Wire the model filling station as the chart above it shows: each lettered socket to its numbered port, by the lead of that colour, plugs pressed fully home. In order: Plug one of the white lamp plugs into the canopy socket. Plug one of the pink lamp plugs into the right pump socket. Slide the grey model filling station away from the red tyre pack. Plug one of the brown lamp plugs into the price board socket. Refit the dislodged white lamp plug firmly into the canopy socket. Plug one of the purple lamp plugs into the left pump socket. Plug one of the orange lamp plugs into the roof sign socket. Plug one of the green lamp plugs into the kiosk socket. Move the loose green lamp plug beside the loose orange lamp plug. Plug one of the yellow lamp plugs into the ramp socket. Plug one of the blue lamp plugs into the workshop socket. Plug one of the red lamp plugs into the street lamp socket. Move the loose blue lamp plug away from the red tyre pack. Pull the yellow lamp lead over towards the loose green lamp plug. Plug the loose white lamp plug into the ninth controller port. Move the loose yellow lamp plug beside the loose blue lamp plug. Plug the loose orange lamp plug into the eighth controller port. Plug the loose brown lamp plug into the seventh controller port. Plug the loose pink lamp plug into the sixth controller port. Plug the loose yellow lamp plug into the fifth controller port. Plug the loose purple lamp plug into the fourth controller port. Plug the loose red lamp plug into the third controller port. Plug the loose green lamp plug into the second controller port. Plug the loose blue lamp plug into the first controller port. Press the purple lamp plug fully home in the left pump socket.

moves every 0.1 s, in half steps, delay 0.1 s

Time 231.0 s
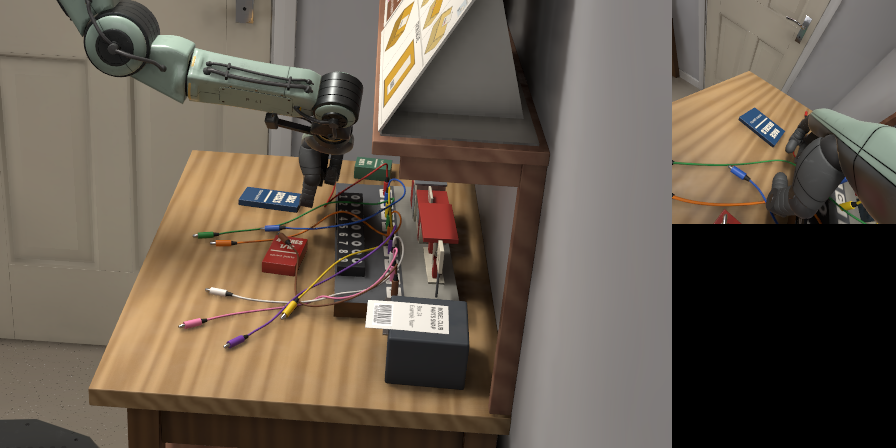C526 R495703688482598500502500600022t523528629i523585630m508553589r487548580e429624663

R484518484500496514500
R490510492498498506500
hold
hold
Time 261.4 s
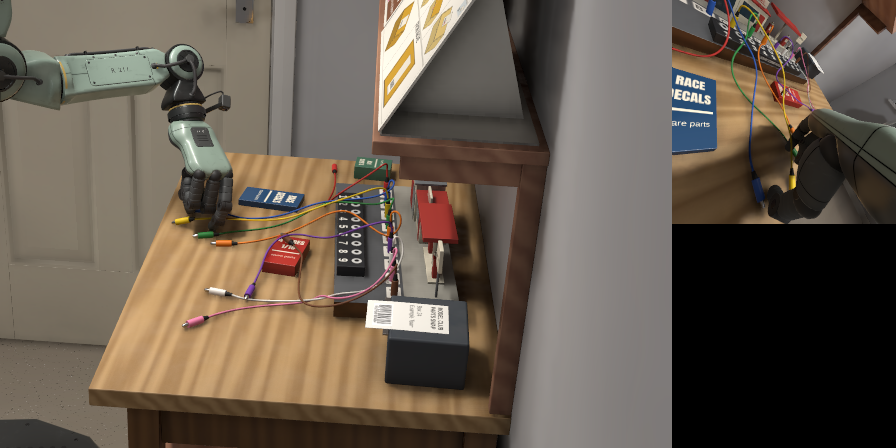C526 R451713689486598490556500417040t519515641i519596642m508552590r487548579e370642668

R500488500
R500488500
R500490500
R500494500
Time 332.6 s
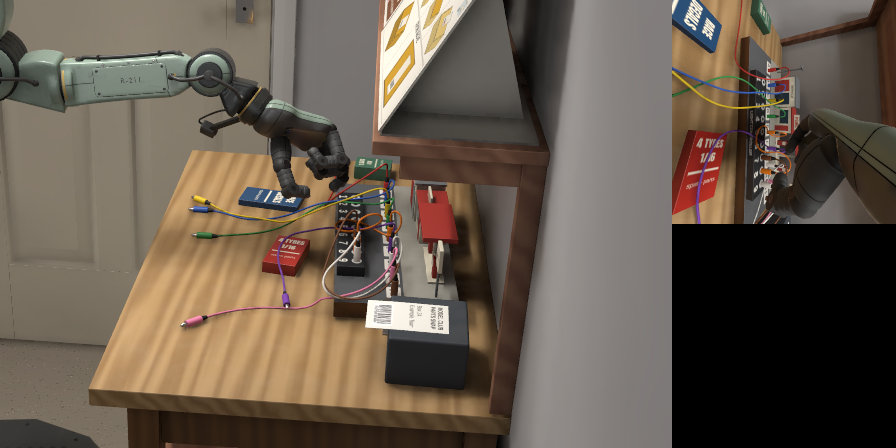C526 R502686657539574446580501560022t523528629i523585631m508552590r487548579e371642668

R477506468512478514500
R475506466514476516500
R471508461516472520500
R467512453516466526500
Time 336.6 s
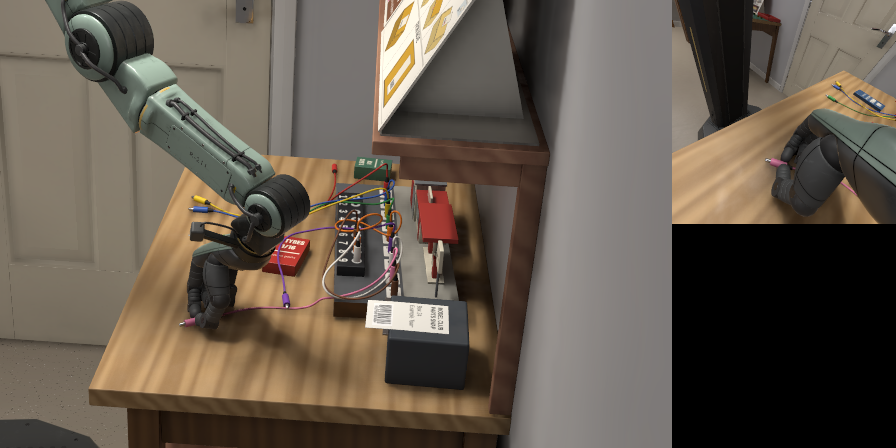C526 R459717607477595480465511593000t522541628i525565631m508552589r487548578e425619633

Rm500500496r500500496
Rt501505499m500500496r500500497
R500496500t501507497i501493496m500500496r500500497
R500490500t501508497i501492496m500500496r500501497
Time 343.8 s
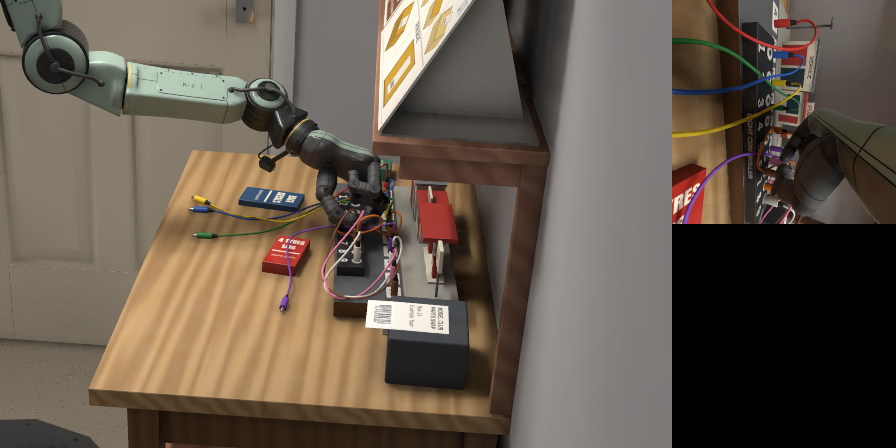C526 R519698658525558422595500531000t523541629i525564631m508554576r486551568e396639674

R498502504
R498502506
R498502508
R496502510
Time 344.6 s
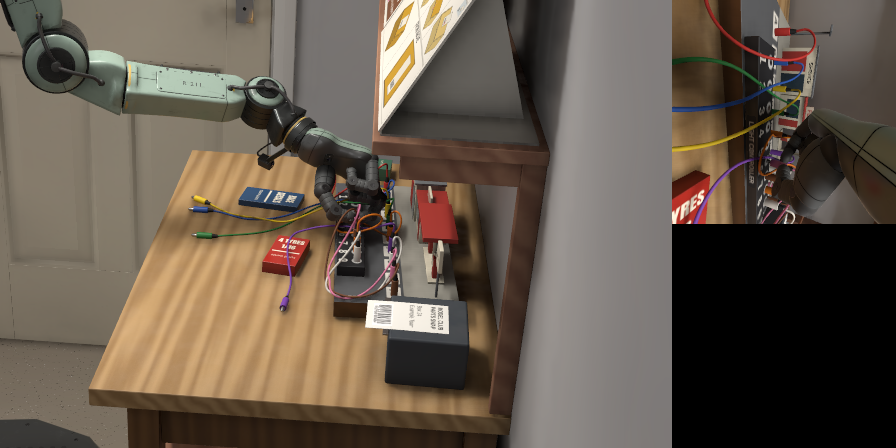C526 R519698661525558422595500531000t522541629i525564631m508554576r486551568e396639674

hold
hold
R500502500
hold
hold
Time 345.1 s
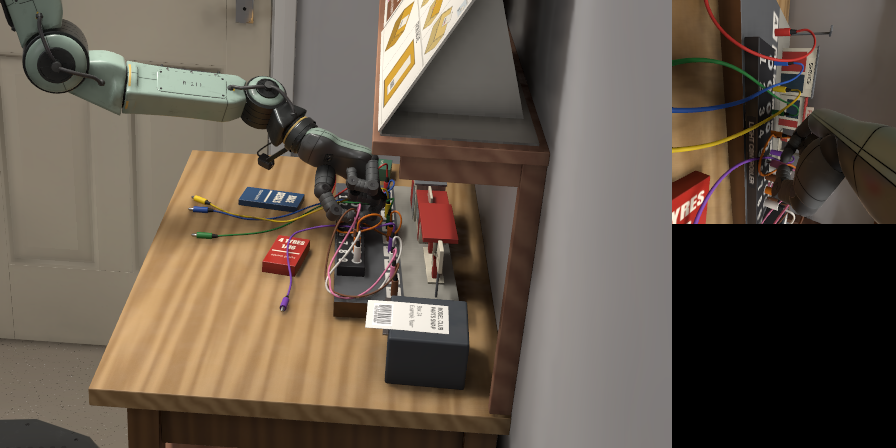C526 R519698661525558422595500531000t522541629i525564631m508554576r486551568e396639674

Rt502508497i502492495m500499501
Rt503515493i503486491m500499502r500500502
R498504502t504522489i504480486r500500501
R498506502t503522488i504480485m500501500
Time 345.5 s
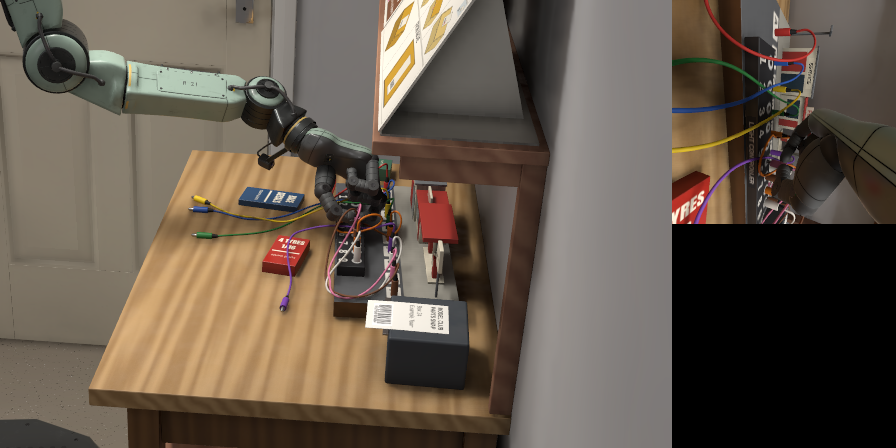C526 R519698661525558422595500531000t522541629i525564631m508553578r486551569e396639674

Ri505479485r500500499
R500506500t504522488m500500499
R500508500m500500499
R498508500
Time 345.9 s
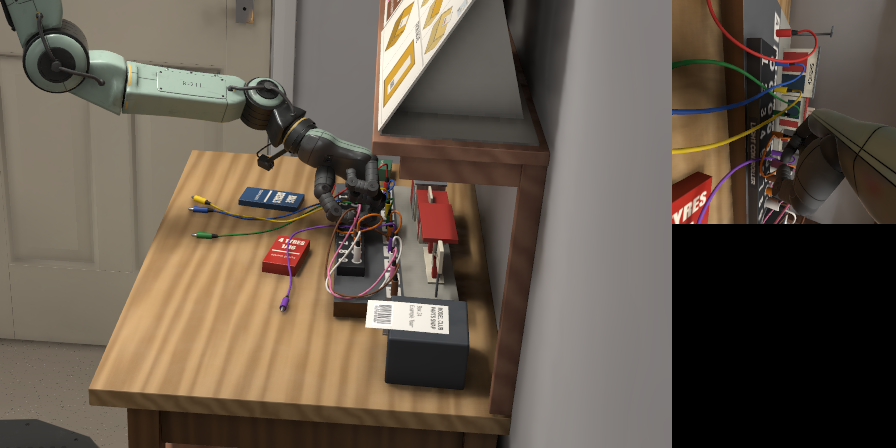C526 R519699661525558422595500531000t522541630i525564631m508554577r486551568e396639674

hold
hold
hold
R498508500
R498512500
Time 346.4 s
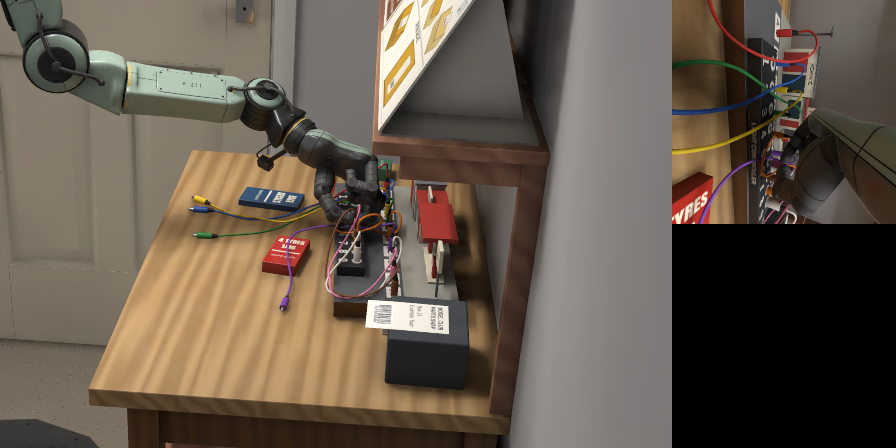C526 R519699661525558422595500531000t522541630i525564631m508554576r486551568e396639674

R496516498
R496518498
R496522498
R496520498
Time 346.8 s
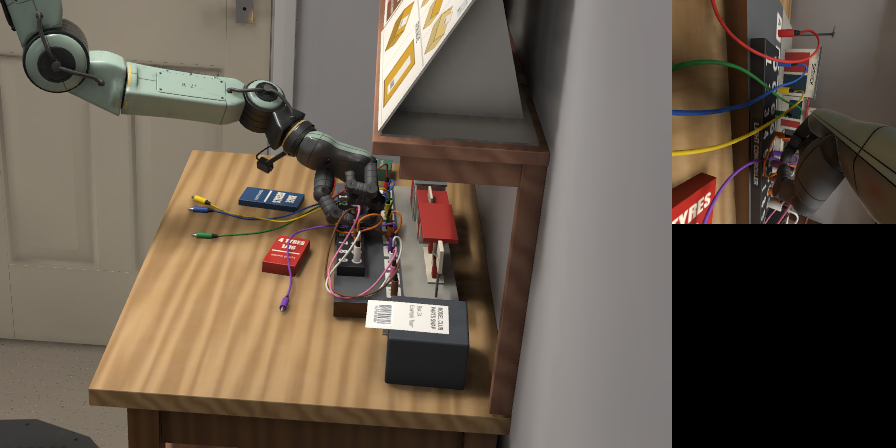C526 R518700661525558422595500531000t521542629i525565632m508554576r486551568e396639674

R496514498t504523487
R494514498
hold
hold
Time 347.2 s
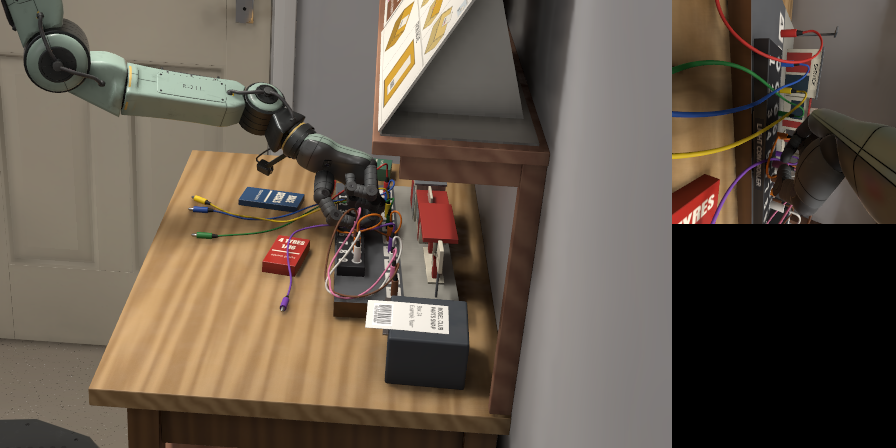C526 R519701661525558423595499531000t521542629i525565632m508554576r486551568e396638674

hold
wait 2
R498508498t504522487i505479485
R500502498500500500500t503513494i503489491m500500502r500499503
R500500498t502498498i500507497m500498508r500499506
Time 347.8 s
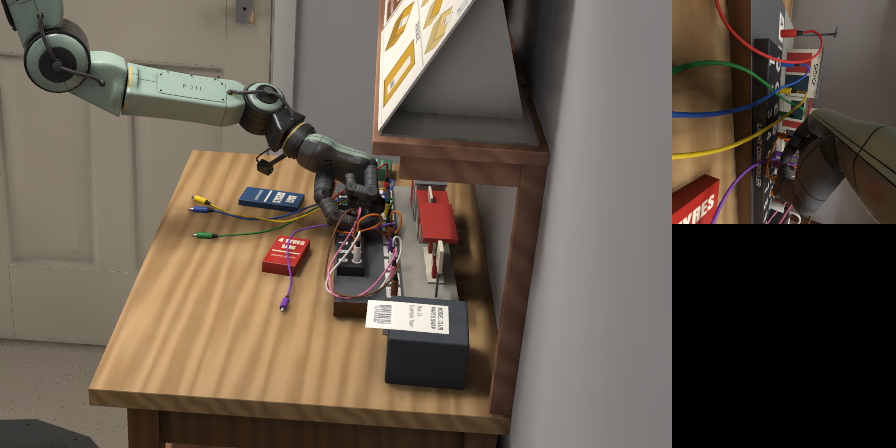C526 R519701661525558423595500531000t521542629i525565632m508554576r486551568e396638674

R498500500t501488500i497518499m500498510r500496509
R498496506t501486500i494520499m500500507r500498508
R498488512t500487503i496514501m500500506r500499506
R494480516t500495500i499505500
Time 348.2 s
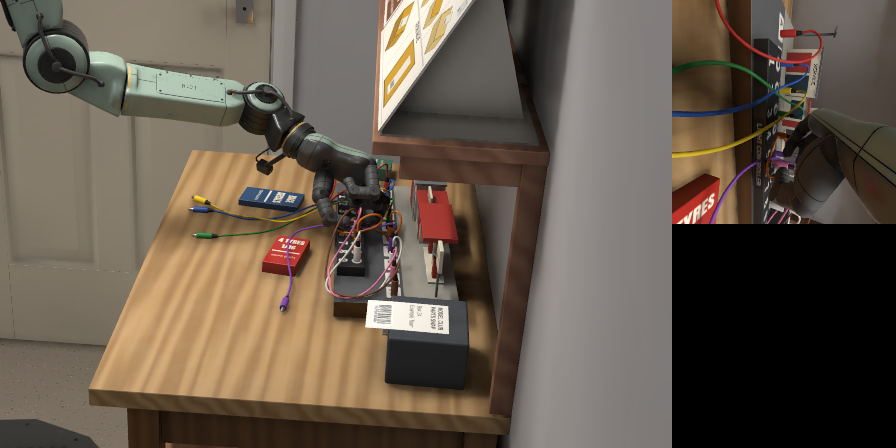C526 R518700662525558423595499531018t523531629i523583630m508553586r487548578e395639675

R492474520
R493468528i500499500
R491462534
R489456538
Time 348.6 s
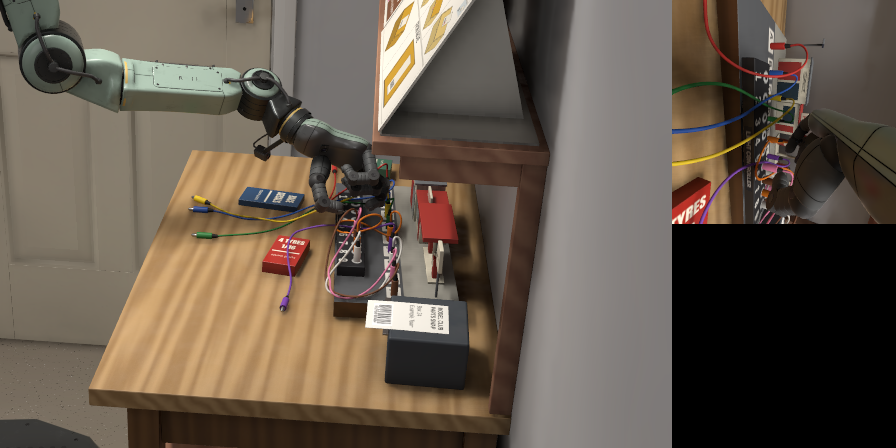C526 R517695666526558423595499531021t523528629i523585630m508552589r487548580e394639675

R483454542
R469450541510498504500
R451450537522496508500
R437462535534492513500
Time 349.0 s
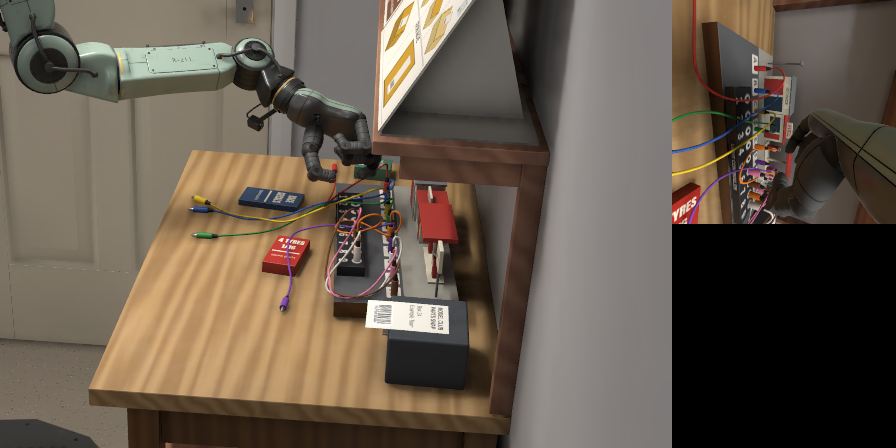C526 R512685675526561425595499532021t523528629i522584630m508552589r487548580e389640675

R427480533544490517500
R425492531548490519500
R423504531548488521500
R423512531550488523500
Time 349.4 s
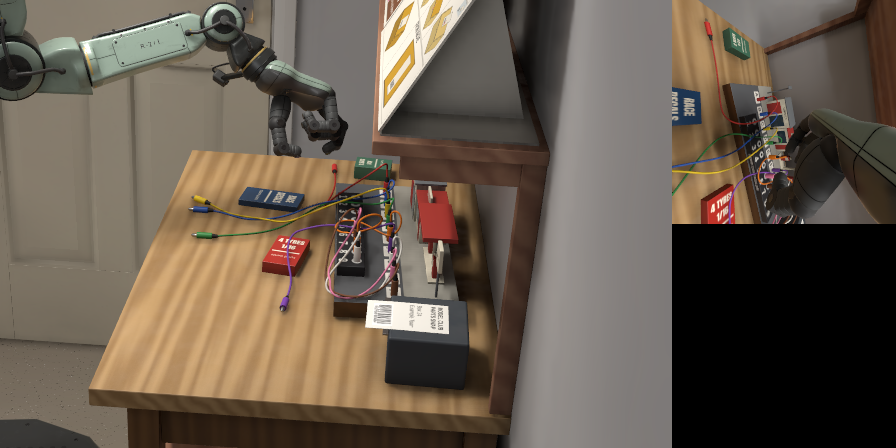C526 R494680685521586453592499540021t523528629i522584630m508552589r487548580e374642669

R423522529550488525500
R424530527548488525500
R424538527549488527500
R423548529549488529500
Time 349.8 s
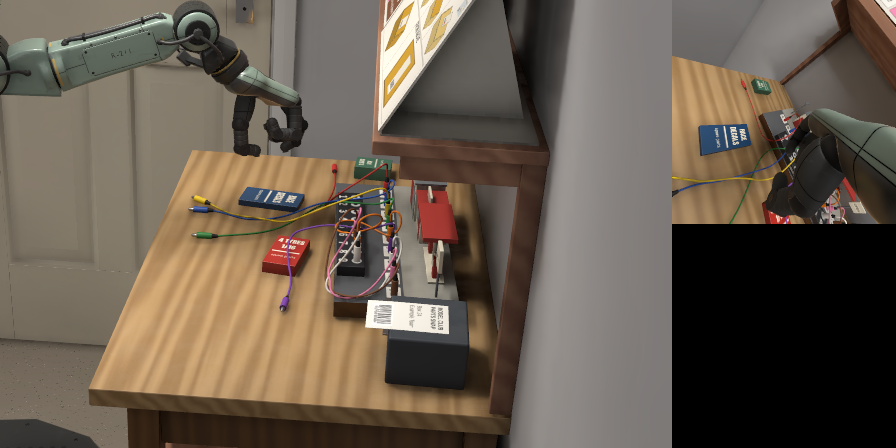C526 R476686694507599489587499549021t523528629i522584630m508552589r487548580e364641667

R423558529549488531500
R430564527545488529500
R440566525536490525500
R456558521524494518500
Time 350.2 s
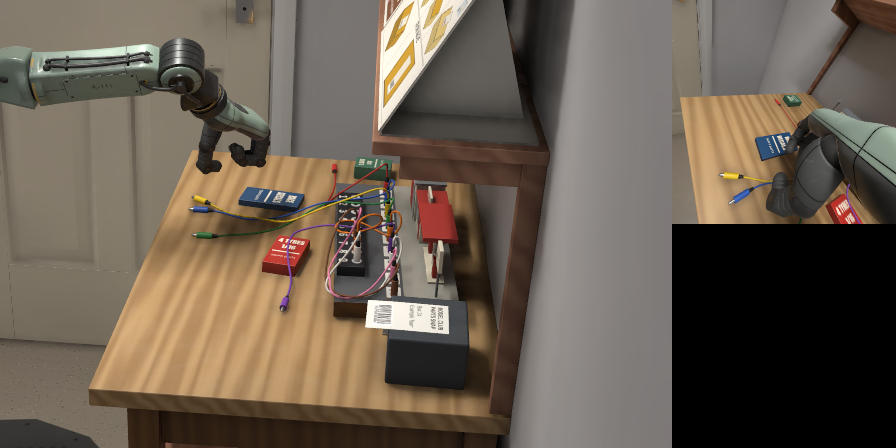C526 R461697701487597518583500556021t523528629i522584630m508552589r487548580e360641668

R472546515514498510500
R484528508
R492512504502500502500
hold
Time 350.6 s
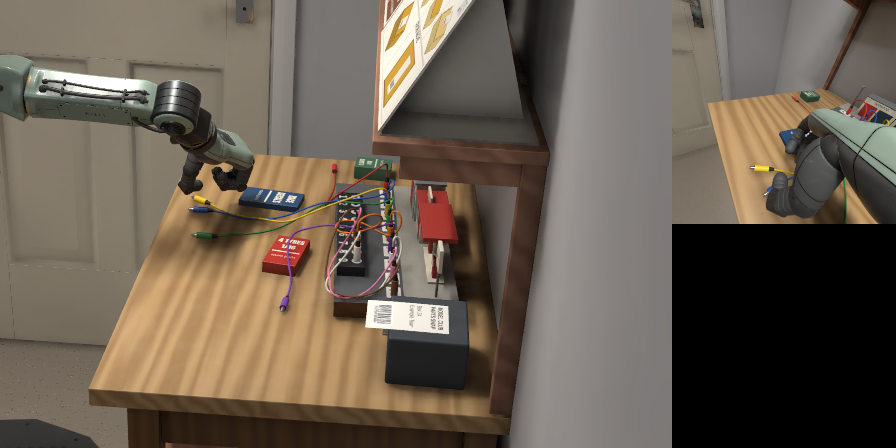C526 R453707705478593530581500559021t523528629i522584630m508552589r487548580e359641669

hold
R496514508504502504500t500501500i500499500
R490528518508502506500t500505500i501495500
R488532522508502506500
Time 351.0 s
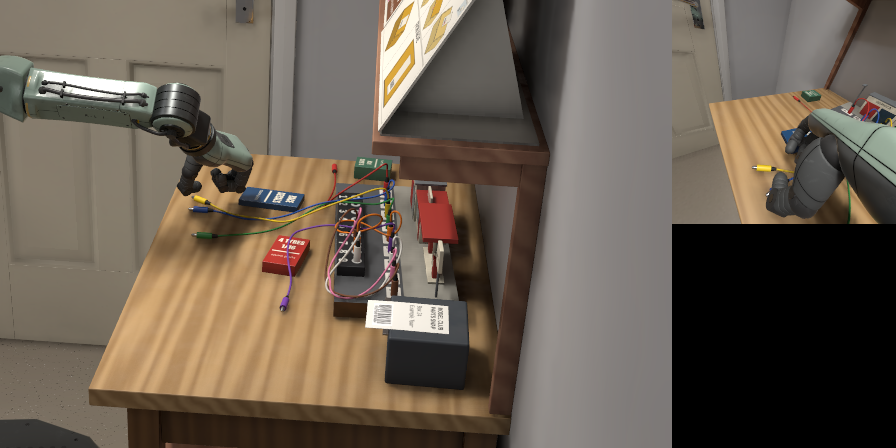C526 R453708706477592532581500558021t523528629i523584630m508552589r487548580e360641669

R488530520508504506500i501495500
R490530514i500495500
R494528506t499501500i500495500
R500516502t499502500i500495500
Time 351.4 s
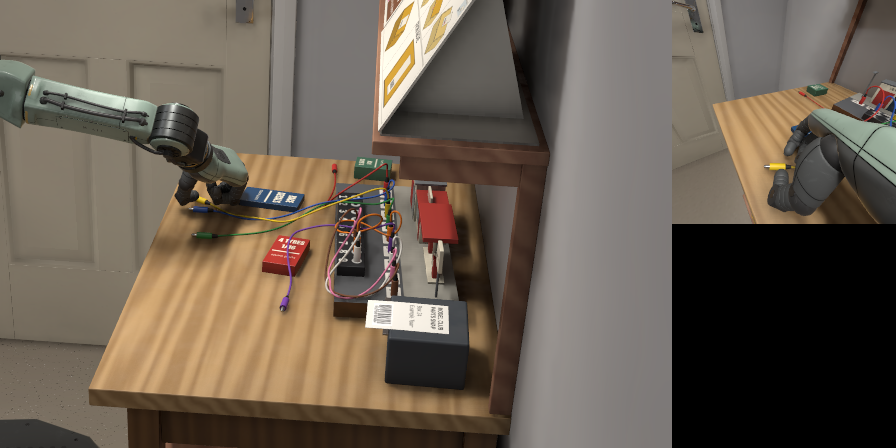C526 R450716710474589537582501557012t523533629i523577630m508552589r487548580e361641668

Rt500503500i501495500
R500500500t500504500i500495500
Rt500504500i500495500
Rt500504500i500495500
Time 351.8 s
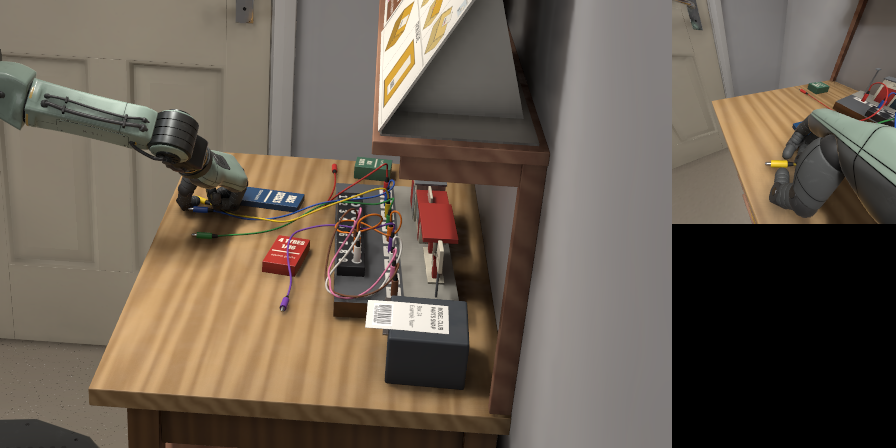C526 R450717710474589537582500557007t522536629i524571630m508552589r487548580e361641668

Rt500503500i501495500
Rt500503500i501495500
Rt500504500i501495500
Rt500501499i500499499
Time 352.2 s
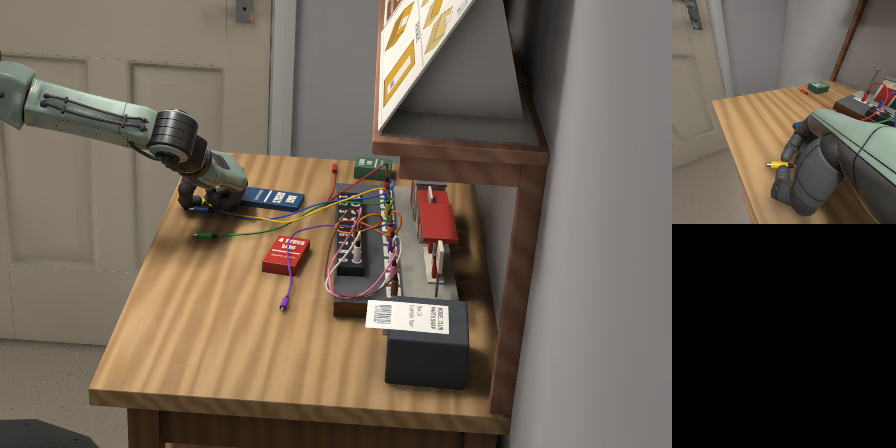C526 R450717710474589537582500557000t522540629i525566631m508552589r487548580e361641668

Rt500503498i500498498m500500498r500500498
Rm500500496r500500496
Rt500504498i500496498
Rm500500496r500500496
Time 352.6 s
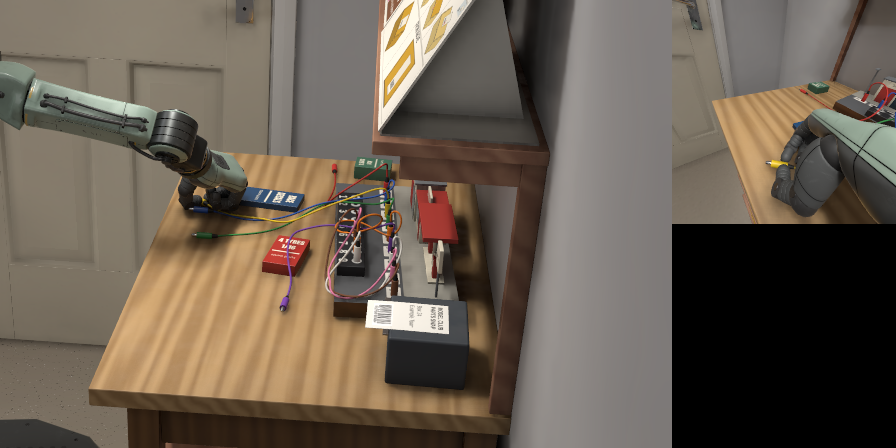C526 R450717710474589537582500557000t522541629i525565630m508552587r487548578e361641668

Rm500500496r500500497
Rt500503499i500497499m500500498
Rt500501500i500499500m500500501r500500501
Rt500499500i500501500m500500503r500500502
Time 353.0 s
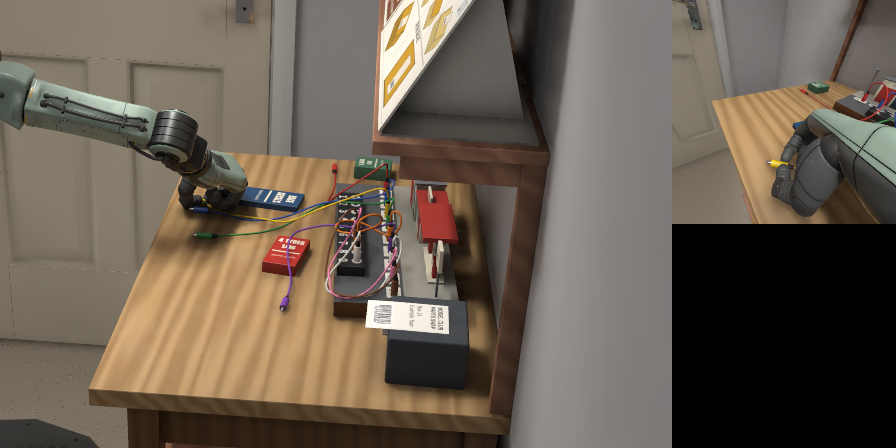C526 R450717710474589537582500557000t522541629i525565631m508552583r487548574e361641668

Rr500500502
Rt500498500i500501500
Ri500501500
Rt500497500i499503500
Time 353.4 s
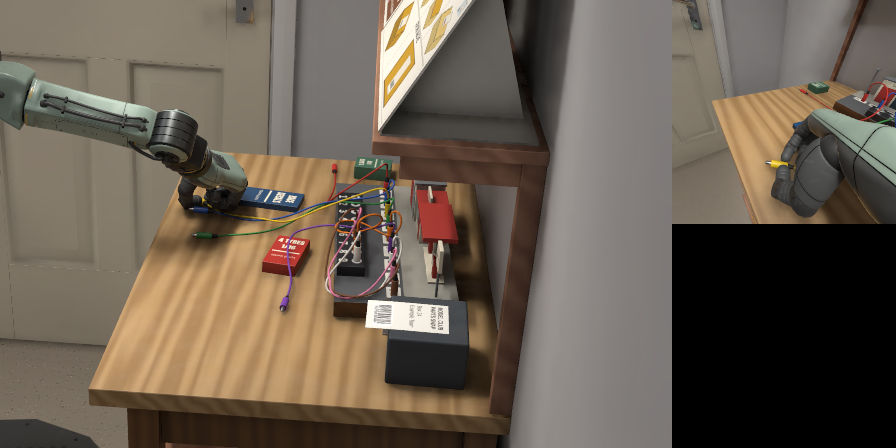C526 R450717710474589537582500557001t522539629i525566631m508552585r487548576e361641668

Rt500494500i499509499m500500501r500500501
Rt500495500i499509500m500500502r500500503
Rt500498500m500500503r500500503
Rt500501500
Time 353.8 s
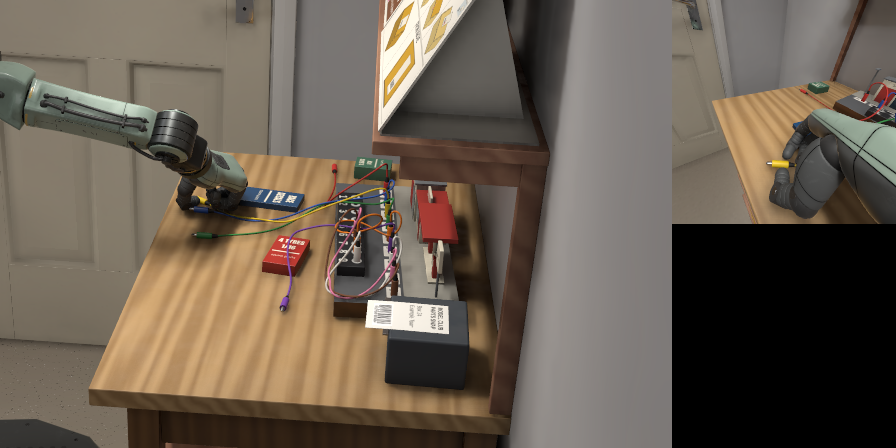C526 R450717710474589537582500557010t522534629i524575630m508552587r487548578e361641668

Rt500502500m499500502r500500501
Rr500500501
Rm500500501
hold
R502500496
R506500494
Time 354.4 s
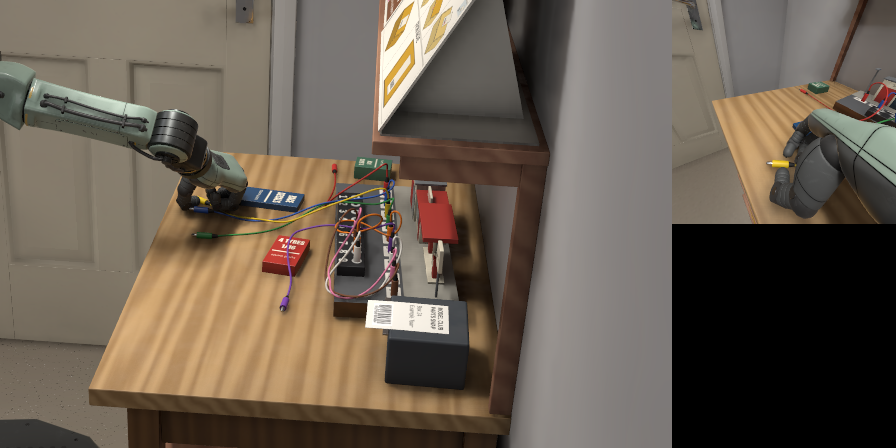C526 R450717710474589537582500557009t522536629i524576631m508552589r487548579e361641668

R506500494
R504500496
hold
hold
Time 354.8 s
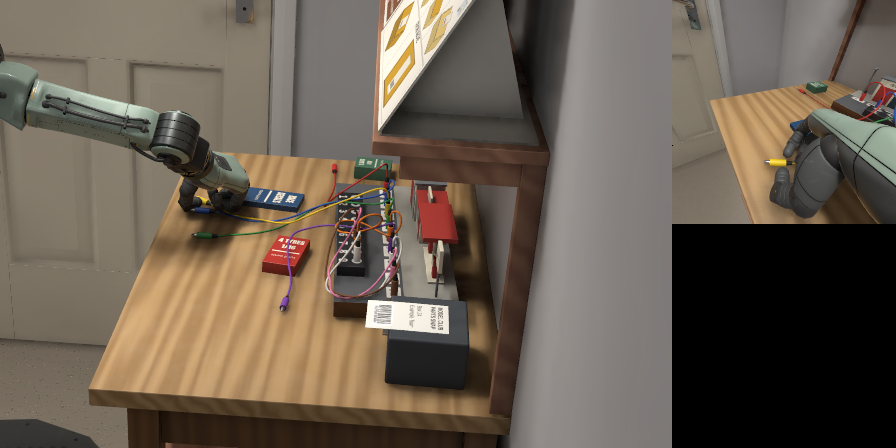C526 R451717709474589537582500557009t522536629i524576631m508552589r487548579e362641669

hold
hold
hold
Rt500503500i500496500
Rt500505500i500495500
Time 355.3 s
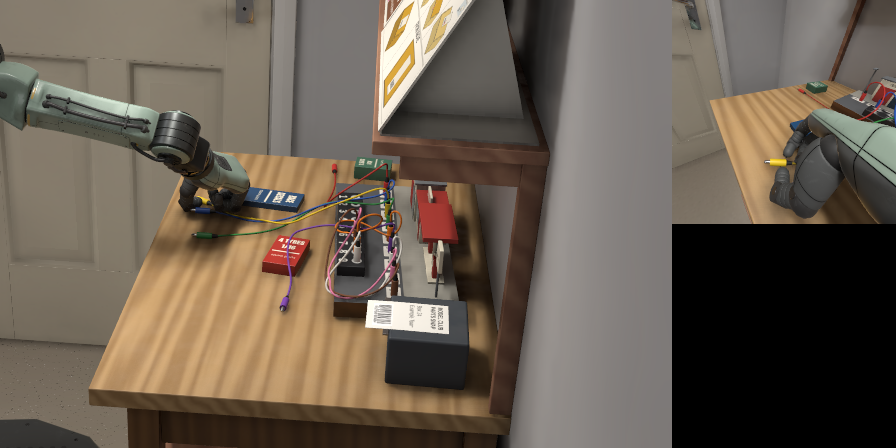C526 R451717709474589537582500557009t522536629i524576631m508552589r487548579e362641669

Rt500504500i501495500
Ri501495500
Rt500501500i501495500
Rt500502500i500495500
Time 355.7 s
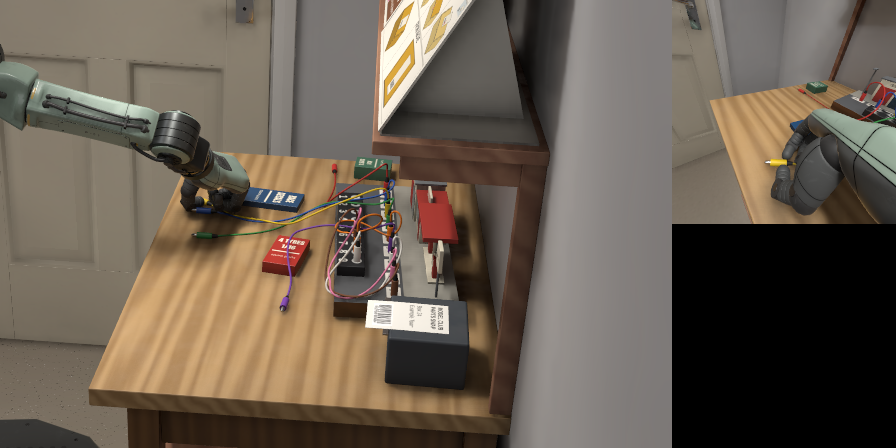C526 R451717709474589537582500557002t522540629i524570631m508552589r487548579e362641669

Rt500504500i500495500
Rt500500499i500499500
Rt500502498i500498498m500500499r500500499
Rt500503497i501497497m500499496r500500496
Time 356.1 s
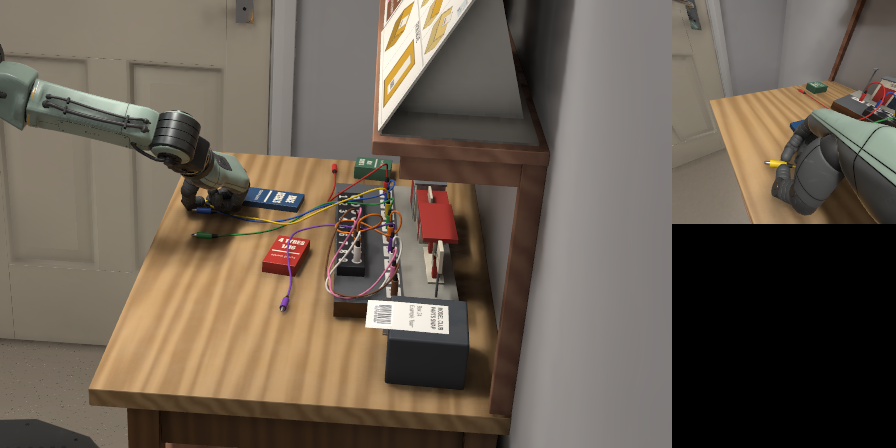C526 R451717709474589537582500557000t522541629i525566632m508552589r487548579e362641669

hold
Rt500504499i500496498m500500496r500500496
Rt500502500i500497499m500500496r500500497
Rr500501497
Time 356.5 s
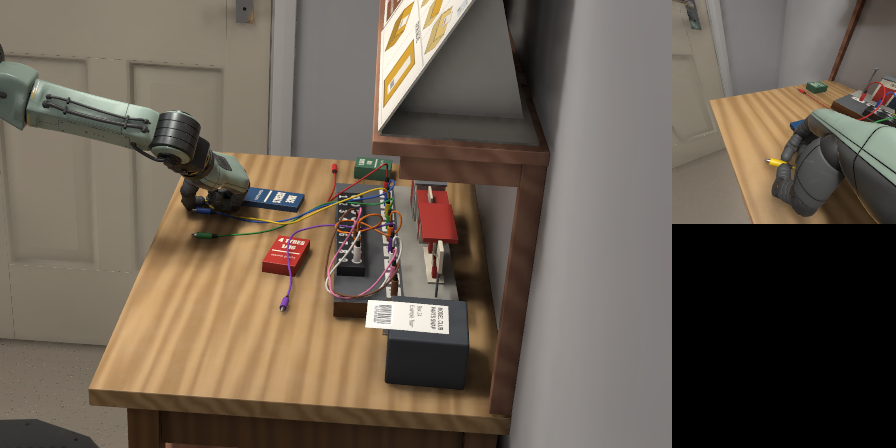C526 R451717709474589537582500557000t522542628i525566630m508552585r487548575e362641669

Ri500498499m500501497
Rm500501499
hold
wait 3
R500496500t500503499i500497499
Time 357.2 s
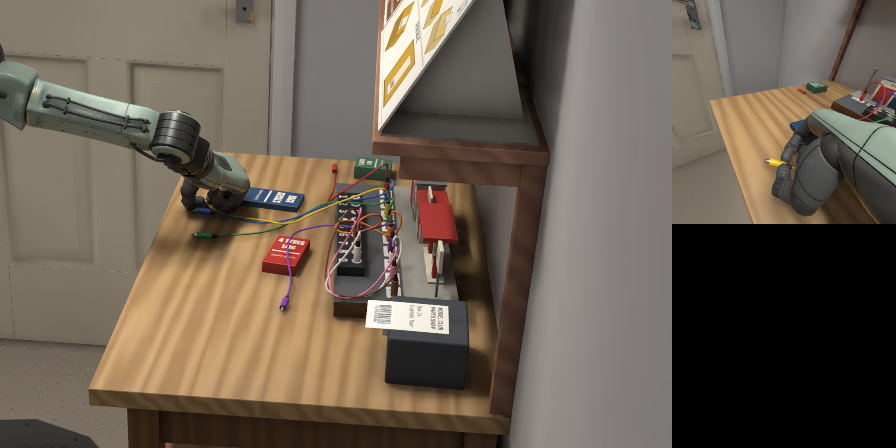C526 R451717709474589537582500557000t522542628i525566631m508553582r487549573e362641669

R500490500m500500499r500501499
R500472496500498500500t500504499i501496498m500500498
R502450492500494500500r500501498
R506430480496488498500m500500498
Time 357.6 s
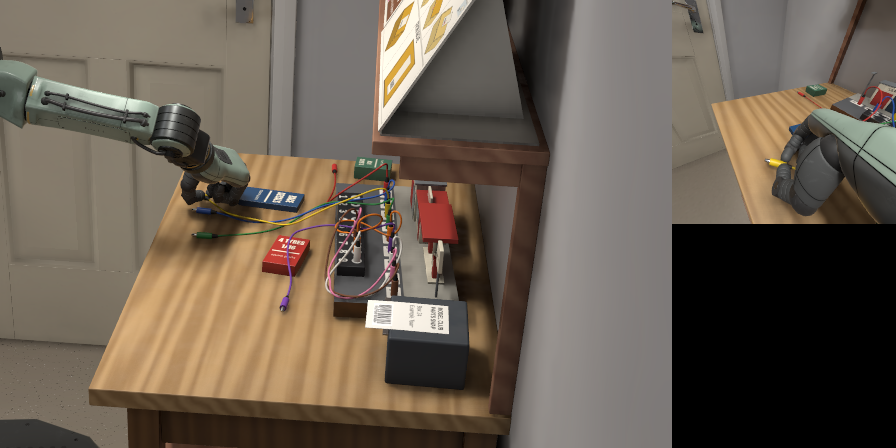C526 R451712709474589536582500558000t522542629i525566631m508553580r487550572e361641669

R509416466492484494500t500505498i501495497m500501498r500501498
R519408450484484486500i501494497m500501497r500501498
R529408435474488478500t500506497i501493496r500501498
R539418425465494473500t500507497m500500498
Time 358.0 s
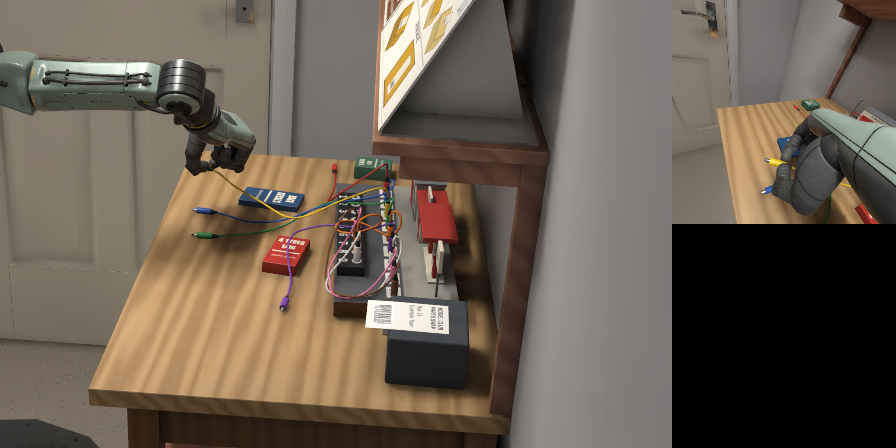C526 R454694699479594525575499566000t522542629i525566631m508554577r486551569e361641669

R549430421459500467500t501508496i502492495r500500499
R563446423453502463500
R575462425451506461500
R589476432451514461500
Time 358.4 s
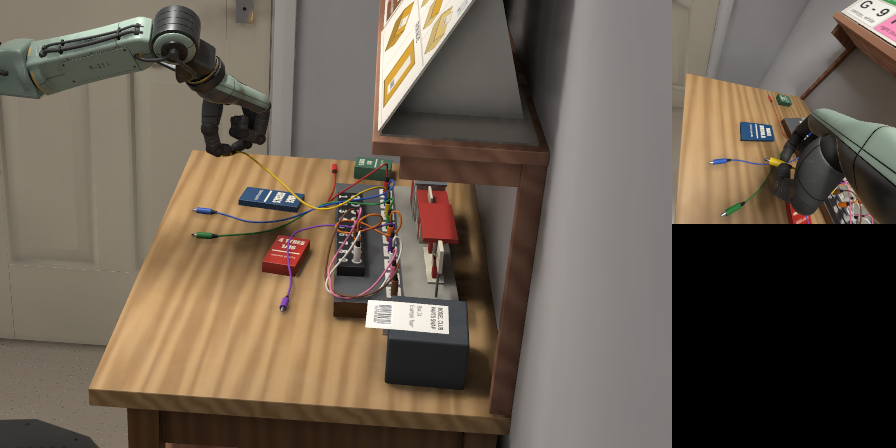C526 R470679679508599490576500565000t523542629i526566631m508554576r486551568e362641669

R597488444451520465500
R595500464457524471500
R594506480466528477500
R592508490470526481500
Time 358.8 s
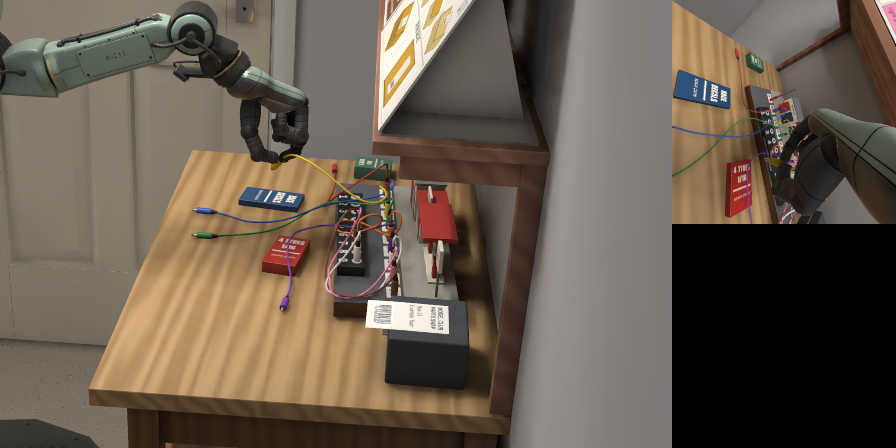C526 R489678669522589461585502552000t523542629i526566631m508554576r486551568e367642668

R592510500468522483500
R594514506468520483500
R586522508470516485500
R572538507474512488500
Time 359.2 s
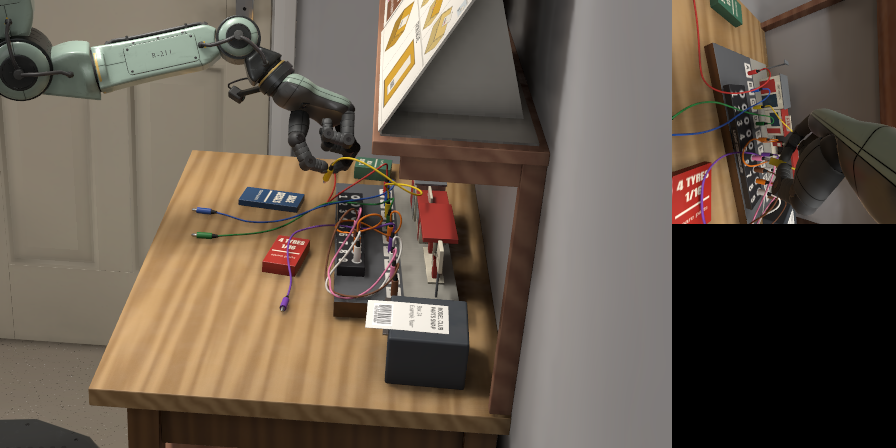C526 R511681667523573435594501534000t523542629i526566631m508554576r486551568e387641672

R556548501480508490500
R536550495488502494500
R516542494
R506524496498498498500
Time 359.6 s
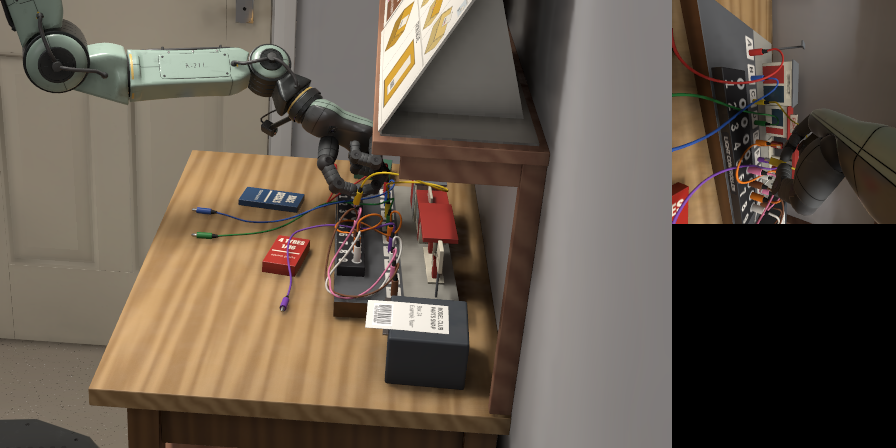C526 R519690667522565427595501530000t523542629i526566631m508554576r486551568e395639675

Rt500507497i500493496r500500499
R500502500t500504498i500495497
Rt500503499i500496498r500500501
Rm500500501
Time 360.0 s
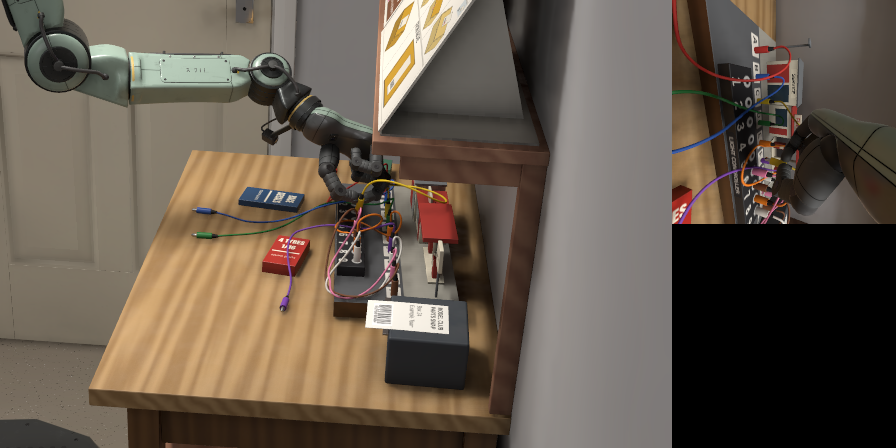C526 R520692666523564427595500531000t522542629i525566631m508554576r487551567e396638675

Rm500500502
Rr500499501
hold
hold
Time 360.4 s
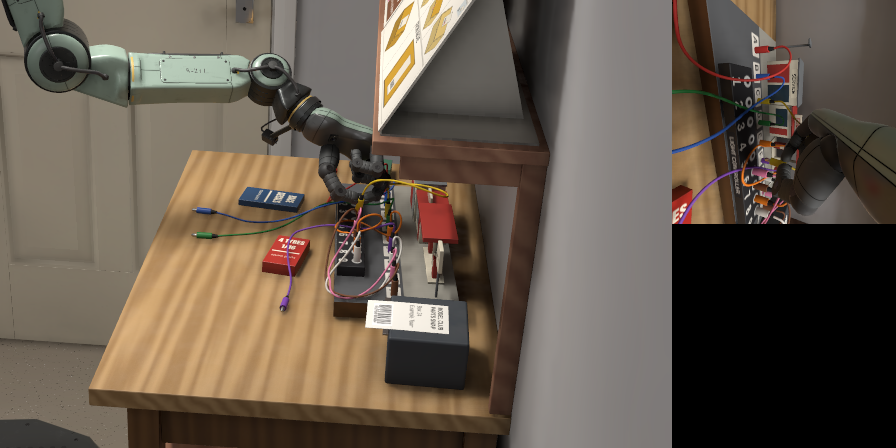C526 R520692666523564427595500531000t522542629i525565631m508554578r487551569e396639675

hold
hold
R500516498
R502530498
R502526500m500500501r500500501
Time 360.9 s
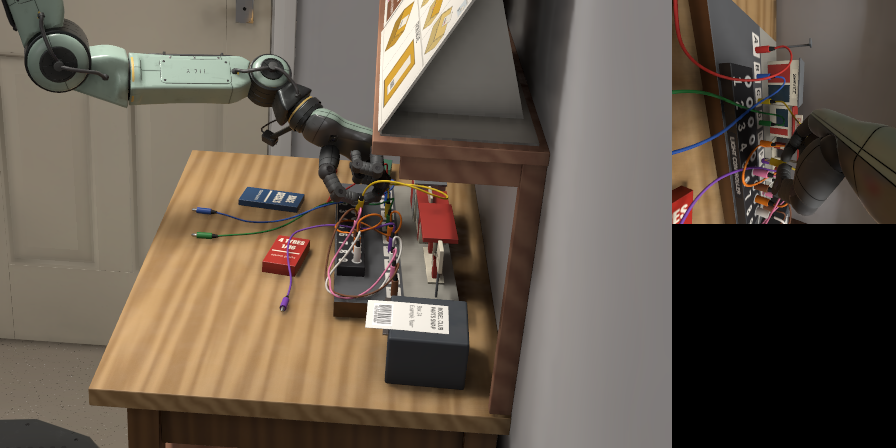C526 R520693666523564427595500531000t522542629i525565631m508554578r487550569e396638675

R500516502m500499502r500500502
R498510502
Rm500500502
R498502502r500499501
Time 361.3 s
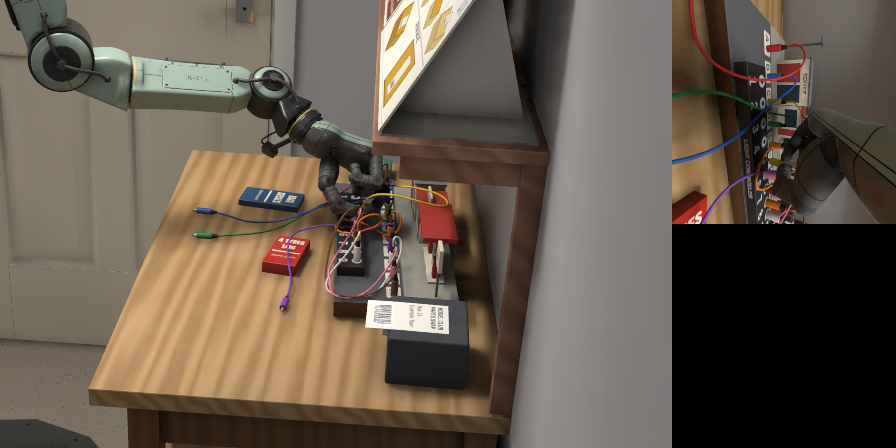C526 R520698666523564427595500531000t522542629i525566631m508553580r487550571e397638675

R498502504t500503499i500497498
R498502504
R496500506
R496500508
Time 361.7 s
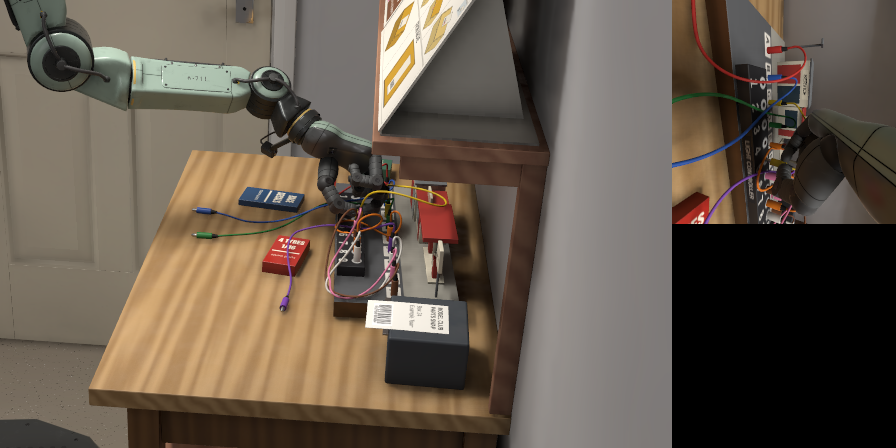C526 R520698667523564427595500531000t522542629i525566631m508553581r487550572e397638675

R496502508
Rr500500501
Rm500499501
R500500500i501496498
